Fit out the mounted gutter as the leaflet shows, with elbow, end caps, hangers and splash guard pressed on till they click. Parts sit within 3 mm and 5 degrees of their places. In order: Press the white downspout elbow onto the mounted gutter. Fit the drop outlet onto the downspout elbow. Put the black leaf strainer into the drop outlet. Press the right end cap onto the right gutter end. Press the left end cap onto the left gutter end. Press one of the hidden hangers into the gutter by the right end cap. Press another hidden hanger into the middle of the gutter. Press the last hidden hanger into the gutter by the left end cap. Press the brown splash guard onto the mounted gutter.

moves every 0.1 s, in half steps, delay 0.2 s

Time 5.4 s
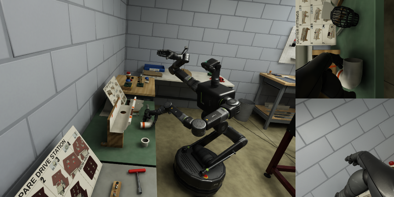C523 R538552610422516439438465571096t515488623i521606624m504606625r487607622l472604602e582597685 L519684541459576450577500436071t515496624i524410626m507410625r490460566l478461560e603650485

L503504497
hold
hold
Lt500497500i500502500m500503500
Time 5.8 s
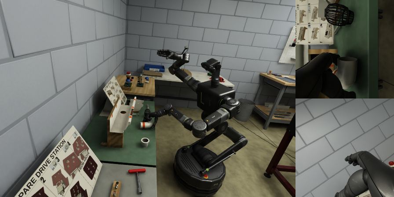C523 R538552610422516439438465571096t515488623i521606624m504606625r487607622l472604602e582597685 L520687540459576450577500436071t515496624i523410626m507410625r490460566l478461560e604652485

Lt500494500i500504500m500505500
Li500504500m500505500
Lt500495500i500504500m500505500
Lt500495500i500504500m500505500
Li500504500m500505500
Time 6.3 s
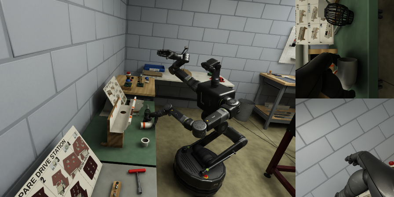C523 R538552610422516439438465571096t515488623i521606624m504606625r487607622l472604602e582597685 L520687540459576450577499436063t515492624i523413626m507414625r490460566l478461560e604652485

Lt500496500i500505500m500505500
Lt500501500i500505500m499500500
Lt499500500i501500500m500501500
Lt500493500i500501500m500504499r500500499l501500499
Lt501485499i500503500m500507499r500500497l501500497
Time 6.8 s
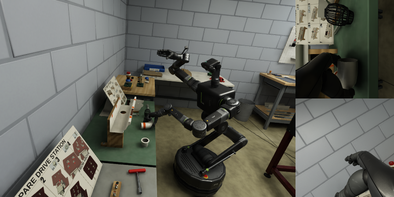C523 R538552610422516439438465571096t515488623i521606624m504606625r487607622l472604602e582597685 L520687540459576450577499436056t515489624i523419625m506418626r490460566l478461560e604652485

Lt501480498i499507499m500509498
L503496500t501482498r500500497
L503492500t501482497i500507499m499512498r500500497l501499497e497490497
L503484500t501482497i500504500
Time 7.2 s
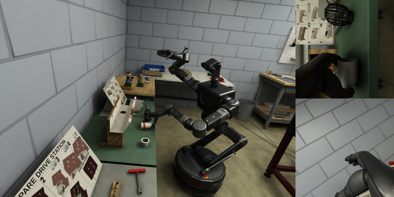C523 R538552610422516439438465571096t515488623i521606624m504606625r487607622l472604602e582597685 L520687540459577450577499436052t515487625i523421625m507418625r490460564l479461557e604652485

L501470498r500500497
L501458498r500499497l500500498
L501458498
L501468498r500499497l500500498
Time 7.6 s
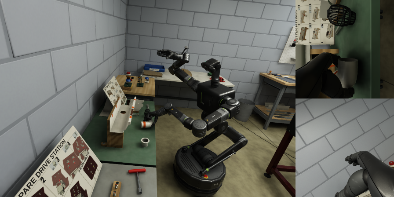C523 R538552610422516439438465571096t515488623i521606624m504606625r487607622l472604602e582597685 L520684540459576450577499436049t515486624i523423625m506419625r490460561l479460554e604650484

L503482500
hold
Lr500499499l500499499
hold
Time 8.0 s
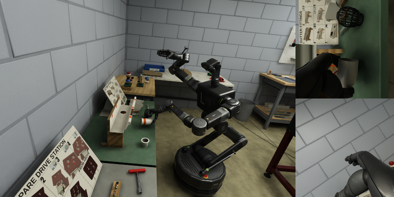C523 R538552610422516439438465571096t515488623i521606624m504606625r487607622l472604602e582597685 L520678540459577450577499436049t515486624i523423625m506419625r490459557l479460552e603647484

hold
L499494492500506494500r499499499l500499499
L495492482496514489500
L488488468493524481500
L486488456493532472500
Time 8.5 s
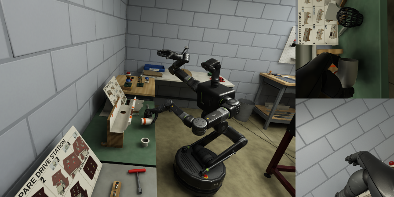C523 R538552610422516439438465571096t515488623i521606624m504606625r487607622l472604602e582597685 L520678539459577451576498435049t515486624i523423625m506419625r490458556l478459551e603646484

L484482446495538472500
L485480439500542473500
L487480436504544480500
L492484437509548487500
